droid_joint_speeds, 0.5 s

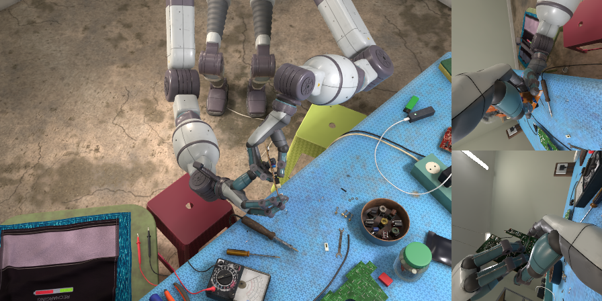R joints 89 -2 -19 55 133 -46 3, 989 133 151, -22 81 54, 97 21 8, 99, tips 21 -4 153, 29 119 155, 5 111 155. L joints 109 31 -45 94 50 -76 -53, 968 131 163, 70 33 -64, -23 94 24, 8, tips 21 -43 152, 32 -72 154, 5 -71 154. Torso joints 166. Camera 1746 44 1397, -56 -3 -83, -6 100 0

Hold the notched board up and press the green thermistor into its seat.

[0.00, 0.00, 0.00, 0.00, 0.00, 0.00, 0.00, 0.30, 0.000, 0.000, 0.000, 0.000, 0.000, 0.000, 0.000, 0.000, 0.000, 0.00, 0.00, 0.00, 0.00, 0.00, 0.00, 0.00, 1.00, -0.002, 0.002, 0.001, -0.002, -0.001, -0.001, 0.000, 0.006, -0.005, 0.000]
